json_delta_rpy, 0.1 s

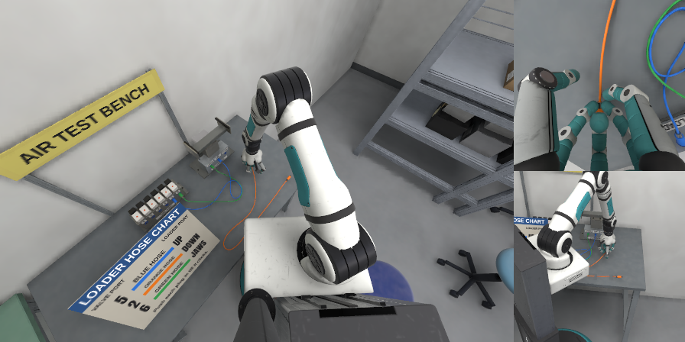R 539 191 897, 3 2 -100, 63 77 3, 44, tips 0 -59 146, 21 -7 147, 7 8 149, 12 -17 93, -8 -3 148. Base. Camera 9 186 1797, 48 -2 -88, -4 -100 0

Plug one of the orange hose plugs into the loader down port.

{"arm": {"position": {"x": 5.8, "y": 18.0, "z": 0.9}, "rotation": {"roll": 0.1, "pitch": -0.8, "yaw": 6.6}, "grip": 0.19}}
